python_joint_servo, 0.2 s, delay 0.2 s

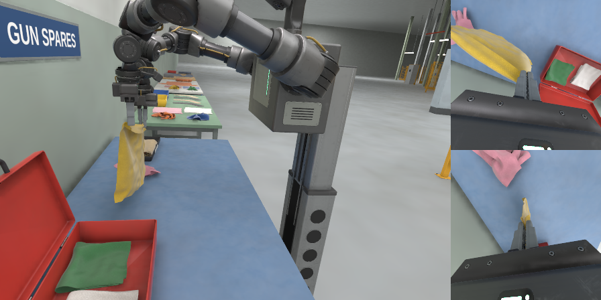R joints 104 16 -108 89 -71 16 73, 561 -119 1079, -1 9 -100, -100 0 1, 4. L joints 114 15 -112 90 -70 25 -5, 560 118 1147, 0 -8 -100, -17 98 -8, 2. Torso joints 841. Base. Camera 399 973 1351, -15 -94 -32, -99 13 7
right.servo_j([1.819, 0.286, -1.886, 1.554, -1.248, 0.274, 1.282])
right.gripper.move(0.004)
left.servo_j([1.995, 0.266, -1.953, 1.569, -1.222, 0.434, -0.084])
left.gripper.move(0.002)
torso.move(0.841)
base.move(0.000, 0.000, 0.000)

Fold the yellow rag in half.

right.servo_j([1.820, 0.289, -1.884, 1.567, -1.246, 0.260, 1.290])
right.gripper.move(0.000)
left.gripper.move(0.000)
